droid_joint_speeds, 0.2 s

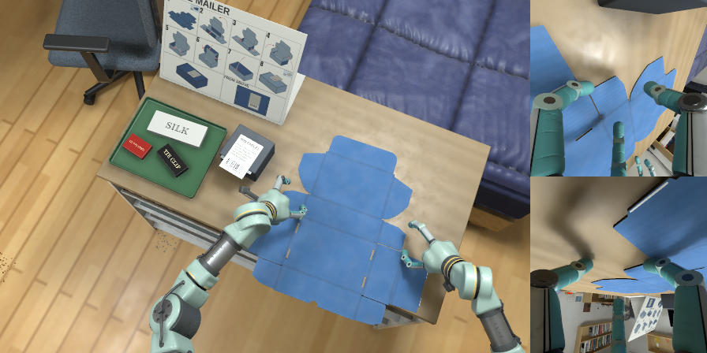R joints 33 58 -28 97 -134 71 97, 582 -386 769, 59 25 -77, 0 95 31, 78, tips 0 -47 146, 39 24 147, -41 23 146. L joints 67 7 -61 61 74 -72 -121, 708 -37 779, 46 -40 -79, 87 1 50, 77, tips 0 47 147, 41 -23 147, -40 -23 147. Torso joints 247. Base. Camera 321 33 2052, 34 -1 -94, -3 -100 0

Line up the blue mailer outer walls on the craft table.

[-0.23, 0.13, 0.10, 0.29, -0.03, -0.05, 0.20, 0.44, 0.000, 0.001, 0.006, 0.006, 0.002, -0.001, 0.000, 0.000, 0.000, -0.02, 0.02, -0.02, 0.10, -0.03, -0.03, 0.09, 0.44, 0.000, 0.000, 0.000, 0.000, 0.000, 0.000, 0.000, 0.000, 0.000, 0.000, 0.000, 0.000, 0.00]
